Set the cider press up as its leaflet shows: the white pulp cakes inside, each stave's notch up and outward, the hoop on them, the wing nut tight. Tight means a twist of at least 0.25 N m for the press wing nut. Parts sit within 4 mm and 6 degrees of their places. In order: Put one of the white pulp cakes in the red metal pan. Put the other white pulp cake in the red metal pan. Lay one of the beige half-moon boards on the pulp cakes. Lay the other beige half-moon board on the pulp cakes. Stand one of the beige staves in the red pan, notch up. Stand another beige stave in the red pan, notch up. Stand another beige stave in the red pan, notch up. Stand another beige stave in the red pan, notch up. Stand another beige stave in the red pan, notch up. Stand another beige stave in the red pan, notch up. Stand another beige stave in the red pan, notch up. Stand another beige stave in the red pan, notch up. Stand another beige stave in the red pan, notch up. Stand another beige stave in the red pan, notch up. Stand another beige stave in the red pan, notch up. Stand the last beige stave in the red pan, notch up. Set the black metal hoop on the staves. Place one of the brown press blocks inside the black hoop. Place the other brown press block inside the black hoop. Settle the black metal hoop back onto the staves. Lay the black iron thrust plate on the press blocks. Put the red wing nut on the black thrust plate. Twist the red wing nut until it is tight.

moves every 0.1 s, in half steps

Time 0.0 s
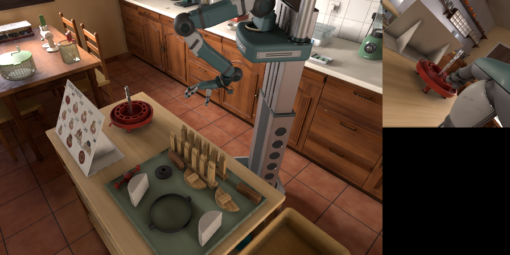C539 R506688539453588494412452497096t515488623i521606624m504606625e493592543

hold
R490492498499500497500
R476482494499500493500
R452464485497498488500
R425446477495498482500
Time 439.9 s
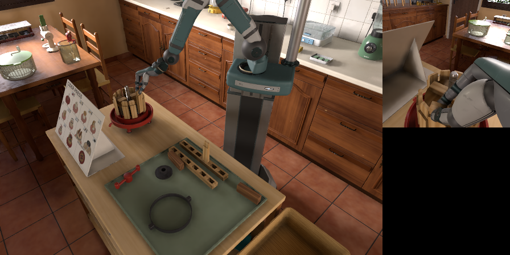C539 R432667531464581454419497559000t515534625i516553626m506544566e522551541

R496516507502500501500
R499508504
R499502502
hold
hold
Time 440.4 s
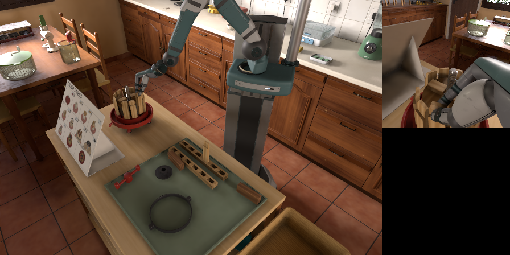C539 R432669532463581454419497559000t515534625i516553626m506544566e520553542

hold
R497502501497502497500
R494504505495506494500
R492504506494506492500
R494506505494506492500
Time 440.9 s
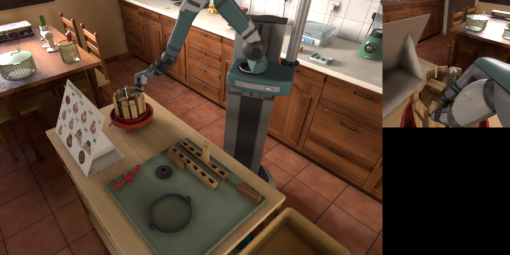C539 R431670532465581453421502561000t515534625i516553626m506544566e519553542

R497508503
R499510502
R500512500
R500512500
R501510498
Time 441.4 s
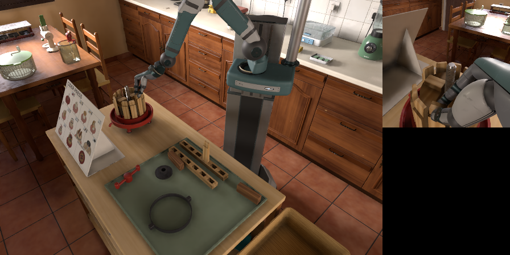C539 R430673533466581452422504562000t515534625i516553626m506544566e517555542

R501510498
R501510498
R501510498
R501510498
R500510500
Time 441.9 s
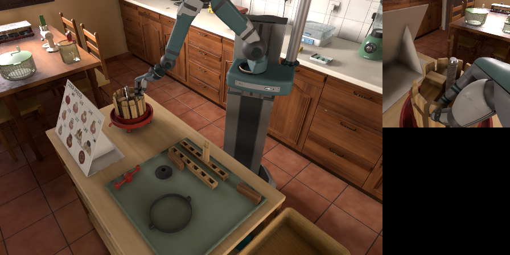C539 R430675532466581452422504562000t515534625i516553626m506544566e515557542

R500510500
R500512500
R500512500
R500510500
hold
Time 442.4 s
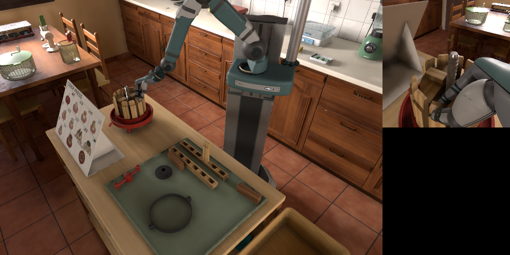C539 R430678532466581452422504562000t516534625i516553626m506544566e513559542

hold
R500504500
hold
R500500500
hold
hold
hold
R500500500
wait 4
Rt500505499i500497499
Rt500501500i500499500
Rt500498500i500502500
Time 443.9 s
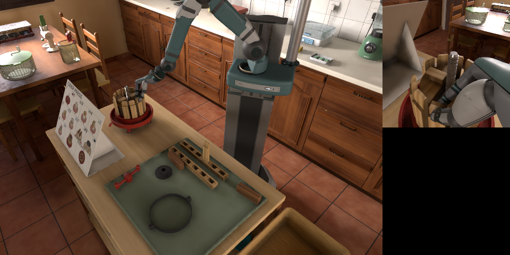C539 R430678532466581452422504562001t516533625i516553626m506544566e513558542

Rt500496500i499505501
Rt500493499i498514501m500500502
Ri499513499m500500505
Rt500499499i499509499m500500506
Rt500504500i500502498m500500502
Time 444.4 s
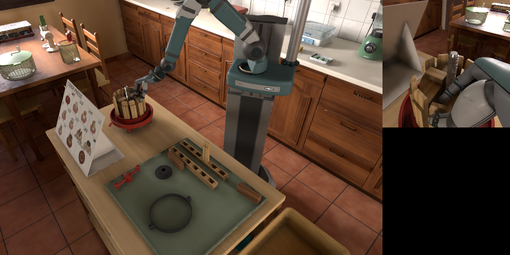C539 R430678532466581452422504562012t515527624i515564626m506544571e513559542

Ri500500499m500500502
Ri500499500m500500502
R500492500i500499500
R500478500m500500502
R501468498
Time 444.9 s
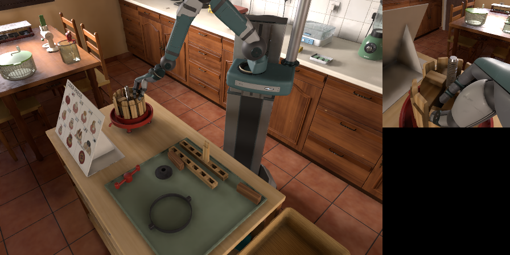C539 R430675532466581452422504562008t516531625i515563626m506544574e515557542

R503464499
R500468500
R500484500
hold
hold
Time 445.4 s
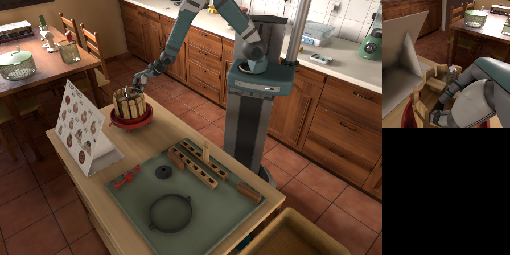C539 R430670532466581452422504562008t516531625i515563626m506544574e519553542

R478482495516484490500t500506500i501495500
R455464490534464479500i501494500
R442468486545448476500t500506500i501494500
R436484484552436481500t499506500i500494500
R436496482554428487500t499505500i500494500
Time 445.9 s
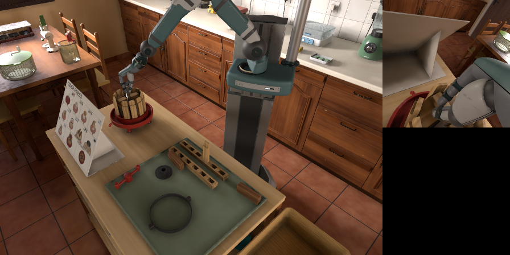C539 R418665530496598479403502524000t515538625i516555626m506544574e517555541

R439504481556422494500t500506499i501494499
R443524480558418503500t501505498i501494498m500500499
R446544479555420511500t501507498i501493498m500500497
R453558481547432517500t500505499i500495499
R464560487536450518500m500500497
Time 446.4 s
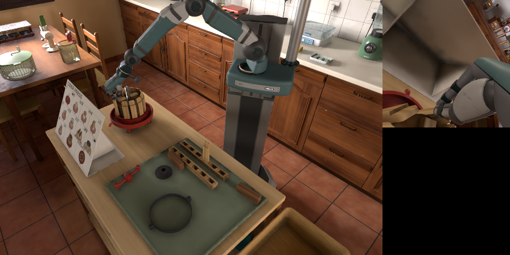C539 R403675527489596525410501457000t515541625i517552626m506544572e505569536

R481548492519472512500i501495498m500500497
R497530497
R505514504t500504499i500499500m500499500
R510504507500502500500t500503499i500501500m500500503
R510500507
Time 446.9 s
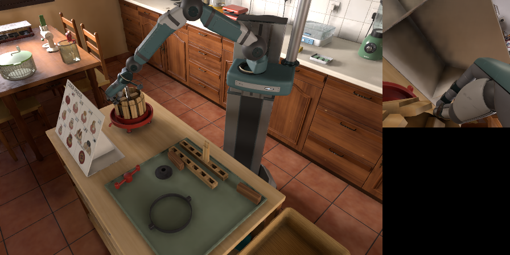C539 R403681528483594530413500450000t515540625i517551625m506543571e502573536

Rt501505498i501499499
R500496500t500503499i500501500m500500501
R498488499m500500502
R499472497t500503499
R499460497t500503499
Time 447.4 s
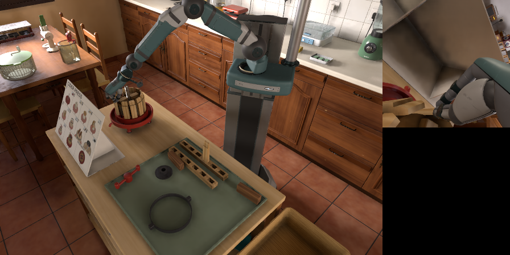C539 R403676528483594530413500450000t514539625i517550625m506544574e503571536

R499460497500500500500
R498466499
R500482500
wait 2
R500500500
hold
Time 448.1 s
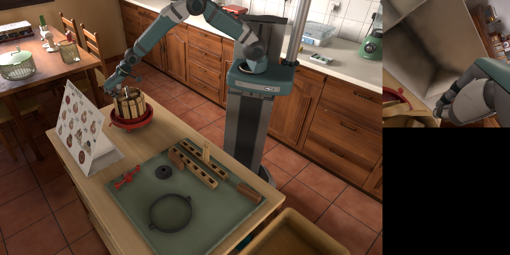C539 R403671528483594530413500450000t514539625i517550625m506544574e505568536

hold
Rt500503499
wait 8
Ri500502500
hold
hold
R499500502t500497500i499508502
R498500506499504497500t500482501i498522503
R497500510497506495500t500474500i498530501
R496500511497506495500t500473499i499528499
R496500511497506495500i500520498
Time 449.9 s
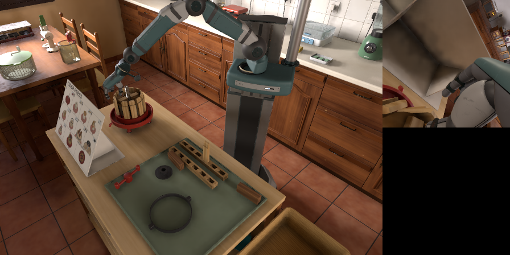C539 R402671529487595528411502454035t514512625i515580627m506544574e505569537

R496500511496508492500t501492499i500509498
R496500511496508492500t501498500i500502499
R496502511497506495500
R496500511497506495500
R498500512495508494500t500501500i500499500
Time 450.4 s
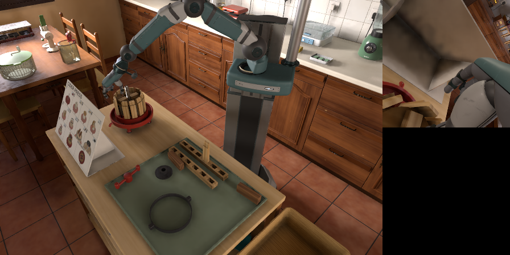C539 R401671532495596526409506460041t515508625i515585626m506544574e503570538

R496500511495508494500
R496500511495508494500
R496502511495508494500
R498502512495508494500
R498502514495508494500
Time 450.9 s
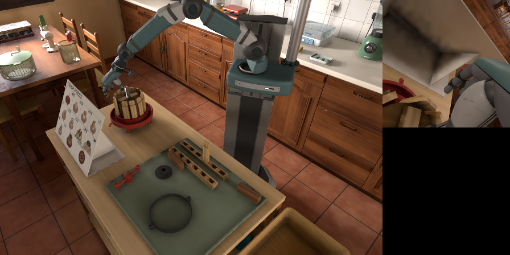C539 R401672535502597522406510467040t515509625i515584626m506544574e502572540

R496500513495510494500
R496500511495510494500
R496500511495510494500
R498500512495510494500
R498500512495510494500
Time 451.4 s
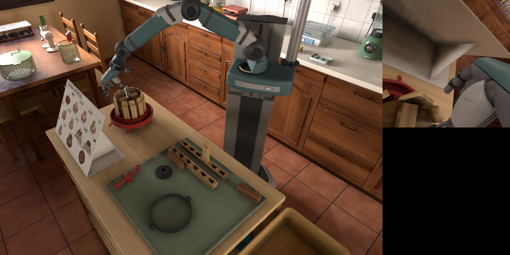C539 R400672539509598517404514476040t515509625i515584626m506544574e501575541

R498502512495510494500
R496500513495510496500
R496500513495510496500
R498504512495510494500
R500514508497508497500
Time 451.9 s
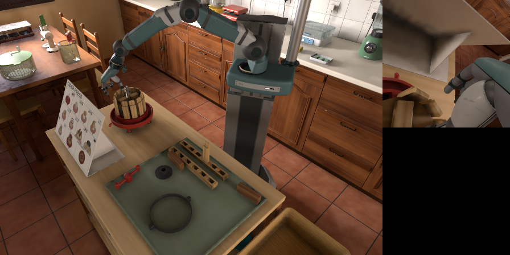C539 R400673542515598512403517484040t515509625i515584626m506544574e499577543

R498524506498506499500
R499534504
R499540502
R500532500
R503520499
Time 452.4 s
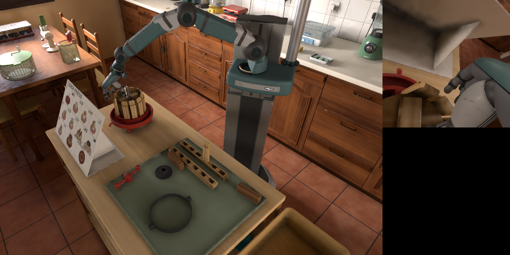C539 R400681542516598511402517486040t515509625i515584626m506544574e497582543

R504510495
R504504493500498500500
R507500492
R507498492
hold
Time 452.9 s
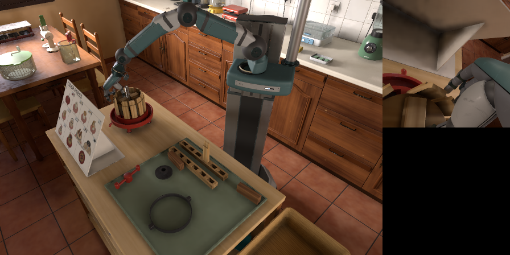C539 R401682540516598511403517485040t515509624i515584626m506544574e497581543

R503500499
R499498502
R497492503
R497476503
R497460503
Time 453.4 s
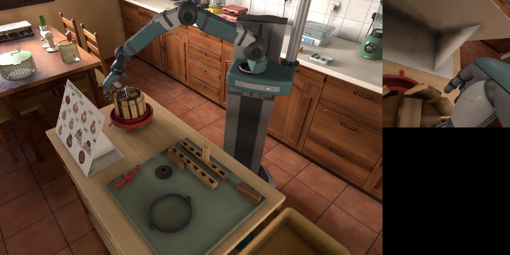C539 R400678541516598511403517485040t515509625i515584626m506544574e497580543

R499458502
R499464502
R500478500
hold
hold
hold
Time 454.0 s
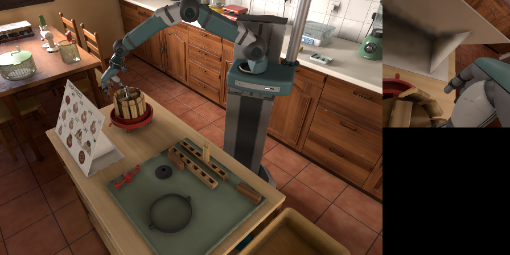C539 R400672541516598511403517485040t515509625i515584626m506544574e499577543

R510500468499496504500
R518500434498492506500
R519508433500490506500
R515522452498492506500
R508538475
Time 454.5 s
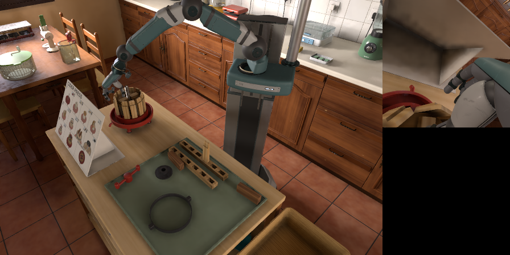C539 R404674529510599511403513479040t515509625i515584626m506544574e501574538

R501542490
R499532497500500500500
R500518500
R498508506
R496502507500502500500
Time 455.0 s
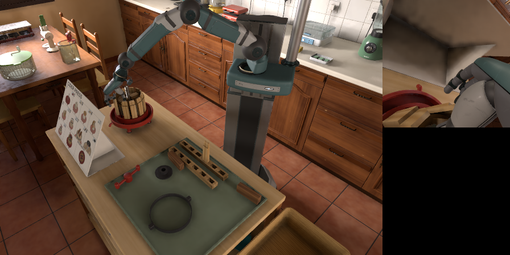C539 R404682528510599511403513479040t515509625i515584626m506544574e499577537

R494500505
hold
R501496498
R503490497
R504474495
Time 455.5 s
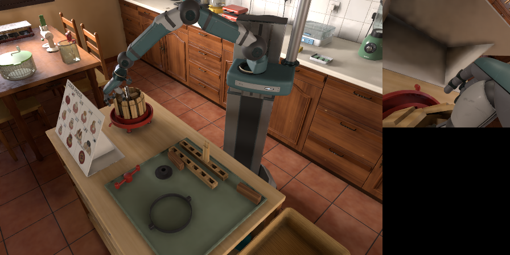C539 R403681528510599511403513480040t515509625i515584626m506544574e499577537

R503458497
R503458499500498500500
R503464499
R503480499500500500500
R500494500
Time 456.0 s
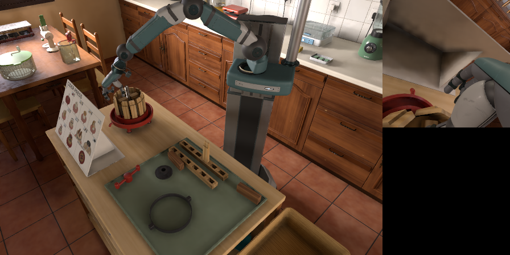C539 R404671528510599511403512479040t515509625i515584626m506544574e502572537

hold
hold
R508500488500498500500t500505500i500495500
R518498470500496500500t500511500i500489500
R537498440499492502500t500511500i500489500
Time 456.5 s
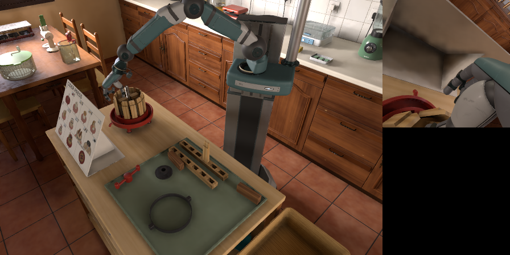C539 R405671525510599511403512478033t515513625i515579626m506544574e503571536

R558500413497488503500t500510500i500488500
R577500392497484503500t500509500i500494500
R589500383497482503500t500499500
R596500385495480503500t500504499i500493498m500500499
R603500390495480503500t500503500i500497500m500500501
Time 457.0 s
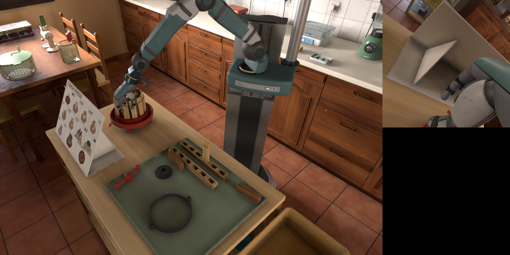C539 R426672498504599509407508463018t515523624i516568625m506544574e514560526

R607498397496480501500t500504499i500496499m500500499
R609498404496480501500t500504499i500496499m500500497
R613500414496480501500t500501500i500501500m500500501
R617500421496480501500m500500502
R619500428493480502500m500500502
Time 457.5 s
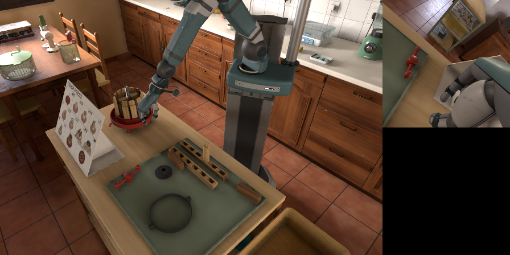C539 R456671474501600506416504446012t515527624i516565625m506544574e528551518

R619500434493480502500
R620500443496480501500
R622502452496480501500
R624508459494480500500
R623514467494480500500
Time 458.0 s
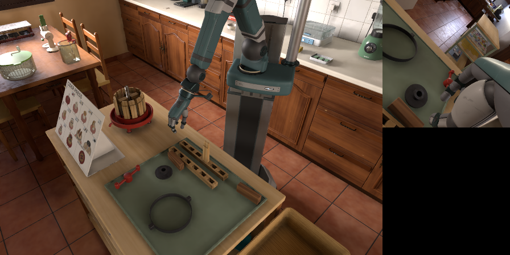C539 R488672461497600501428499431013t515527624i516566625m506544574e542545514

R619526474496480499500
R610536482496480499500
R586534487496484499500
R557524491496490499500
R531514495
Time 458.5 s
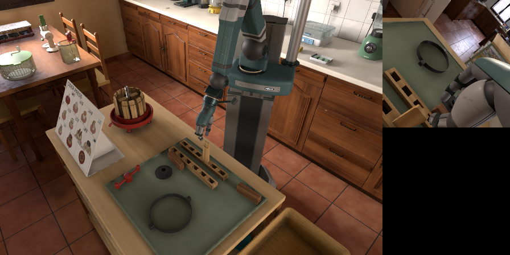C539 R512679457497600497439496421013t515527624i516566625m506544574e547546509

hold
hold
hold
hold
hold
R500516500
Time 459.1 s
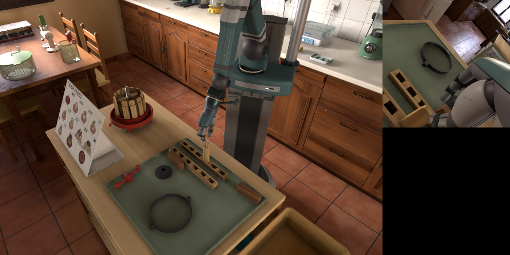C539 R514680456498600496440496420013t515527624i516566625m506544574e547546508

R502530501
R501538498
R500536500
R500522500
hold
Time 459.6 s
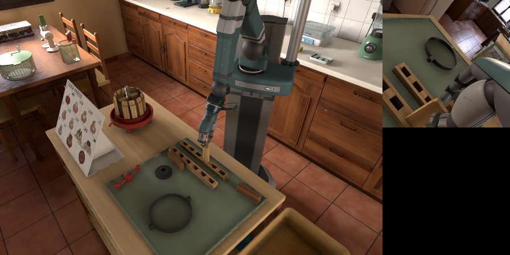C539 R514688456498600496440496420013t515527624i516566625m506544574e542551501

hold
Rt500505500i500496500
hold
Rt500505500i500496500
Rt500504500i500495500
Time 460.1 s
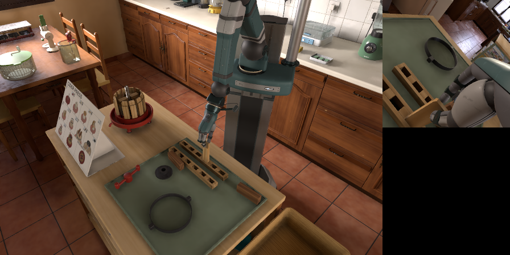C539 R514688456498600496440496420007t515531624i516563625m506544574e542551501

Rt500504500
Rt500504500i500495500
Rt500504500i501495500
Rt500504500i501495500
Rt500502499i501498499
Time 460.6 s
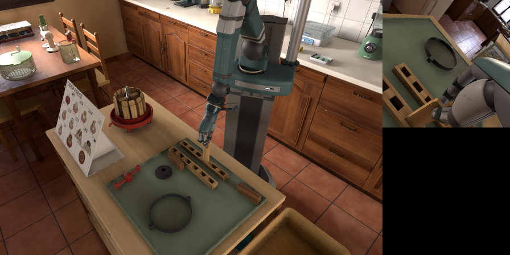C539 R514688456498600496440496420000t515536625i516557626m506544574e542551501

Rt500505498i500495498m500500497
hold
Rt500506498i500494498m500500497
Rm500500497
Rm500500497
Rm500500497
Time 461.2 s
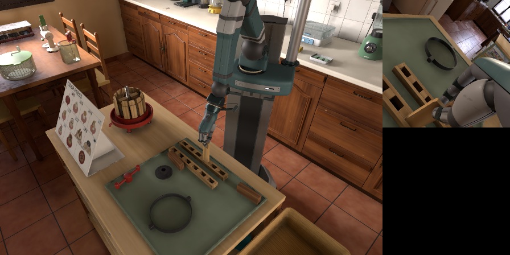C539 R514688456498600496440496420000t515536624i516557625m507544569e542551501

R500498500
R500488500m500500498
R499476502
R488462505500502500500
R472456510500506500500
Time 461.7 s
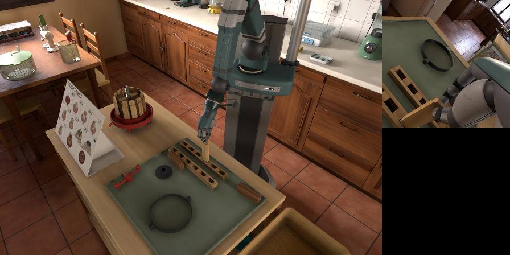C539 R512682457498600496439496421000t515537624i516557625m507544567e545548505

R442466520500516500500
R412480533500524500500
R389492547500528500500
R377498560502532501500
R374504574502534501500
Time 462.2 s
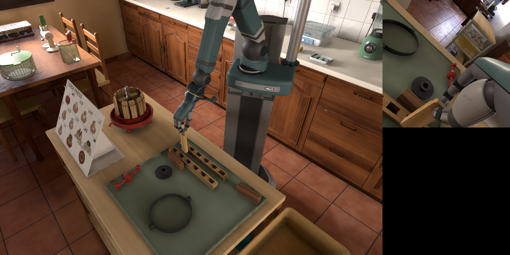C539 R486678468498600497421496439000t515537624i516557625m507544567e539547514

R378506584499534502500
R386514592499532502500
R395520595502530501500t502505499m500500499
R416528583502524501500
R437532566501518503500
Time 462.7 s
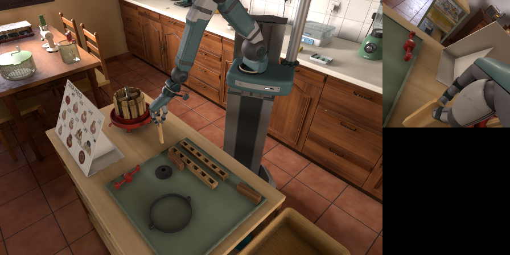C539 R460684489497600498408497461000t515536624i516557625m507544566e525553521

R464530541501510503500
R485524521
R497514510
R499504504499502502500
hold
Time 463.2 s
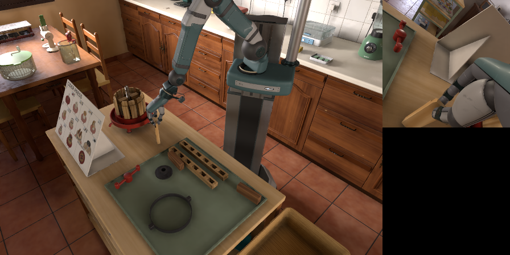C539 R456688493496600498407495465000t515536624i516557625m507544566e519557522

R499500502
hold
hold
R500506500
R500512500
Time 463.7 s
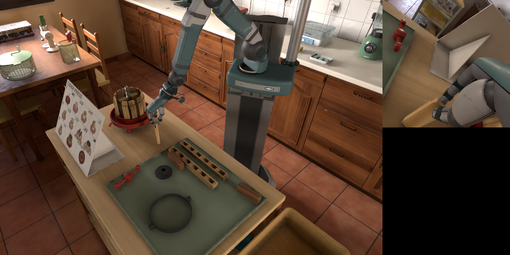C539 R456689494496600498407495465000t515536624i516557625m507544566e519557522

R498512499
R499510497502496501500
R501506496511484505500
R503502497520470510500
R504502495526460517500
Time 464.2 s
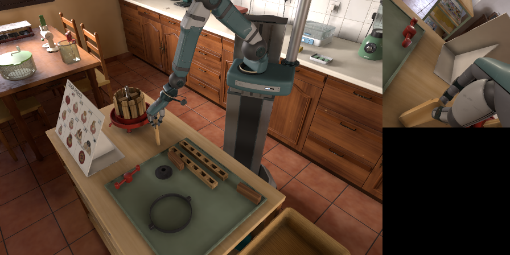C539 R456690493490599508414495450000t516536624i516556625m507544566e518559521

R506504495531454520500
R506504495530454524500
R508506496528458525500
R507506498526460531500
R509506499527460536500
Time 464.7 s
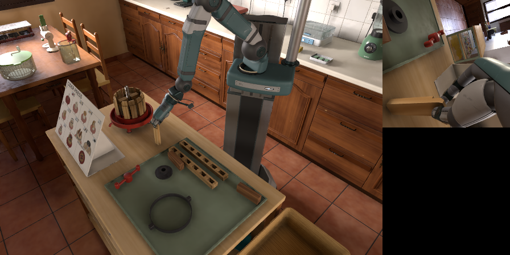C539 R457691493458588524443495418000t516536624i516556625m507544566e517560518

R507506498524464537500
R506508500520470536500
R504506499512482523500
hold
R500498500497504495500
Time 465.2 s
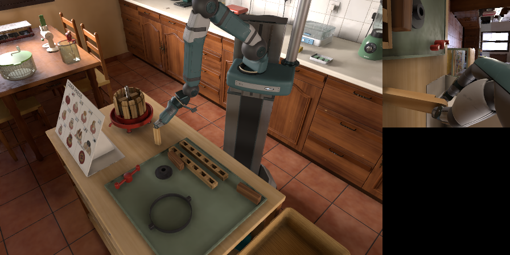C539 R457692493438574525459496409000t516537624i516556625m507544566e514565515

R497496501493508487500
hold
R498500499499502497500
R500500500
hold
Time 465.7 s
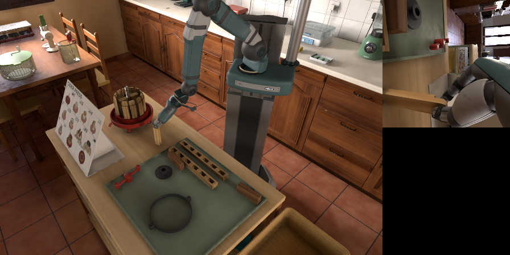C539 R457691493442578525456496410000t516536624i516556625m507544566e515563515

hold
R501500496502496501500
R502502492506494502500
hold
Rt500504499i501496499
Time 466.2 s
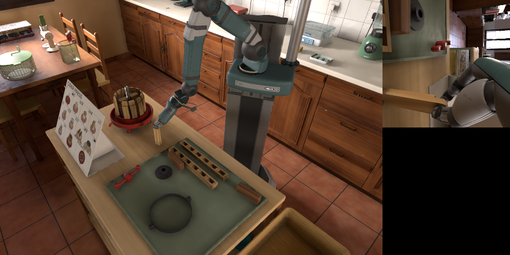C539 R457691492441577525458498409000t516536624i516557625m507544566e515563515

Rt500501500i500499500
Rt500499500i500501500
Rt500497500i499503500
Rt500495500i499505500
Rt500491500i499509500m500499503
Rt499493500m500499505
Rt499496500m500500505
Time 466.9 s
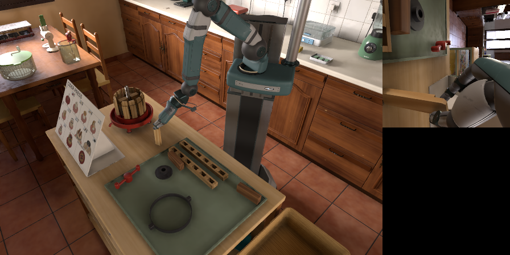C539 R457691492441577525458498409011t516528625i515565625m507543569e515563515

Rm499500505
Rm500500502
Rm500500502
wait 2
R507496498498502499500
R511494497494502498500t500506500i500494500
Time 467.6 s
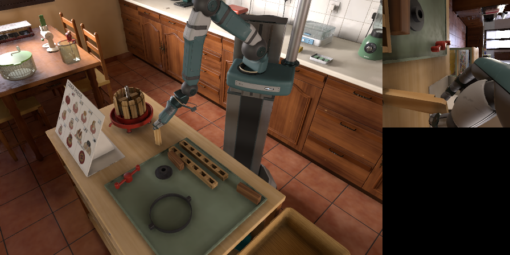C539 R458691492441577525458497409014t515527625i515567626m507543574e515563515

R507496498496502499500
R503498499i501494500
Rt500505500i501494500
Rt500505500i501494500
Rt500505500i501494500
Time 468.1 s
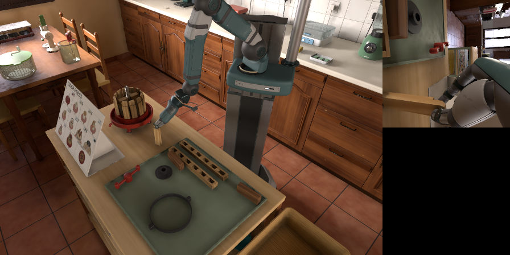C539 R459691492442578524457496410001t515535625i516558626m507543574e516562515

Rt500505500i501494500
Rt500503499i500496499
Rt501506498i501494497m500500498
Ri501494497m500500497
Rm500500497
